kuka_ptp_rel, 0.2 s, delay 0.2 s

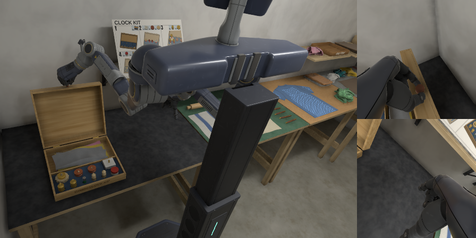R joints -28 -6 3 118 -10 -76 17, 394 -90 260, -1 1 -100, 99 13 -1, 71, tips 15 -12 123, 15 104 124, 6 44 74, -10 40 66, -21 39 60. L joints -11 51 26 61 -53 -81 80, 657 346 352, 34 0 -94, -1 -100 0, 6, tips 15 -32 124, 16 -60 125, 7 -45 62, -10 -43 56, -22 -42 51. Torso joints 795. Base. Camera -476 520 996, 64 -50 -59, -52 -84 15

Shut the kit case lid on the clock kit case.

R: PTP_REL {A1 0.04, A2 0.06, A3 0.04, A4 -0.08, A5 0.06, A6 0.01, A7 -0.07}
R: GRIP(70.8)
L: PTP_REL {A1 -1.45, A2 -3.33, A3 0.45, A4 6.81, A5 1.04, A6 -2.35, A7 -2.49}
L: GRIP(0.0)
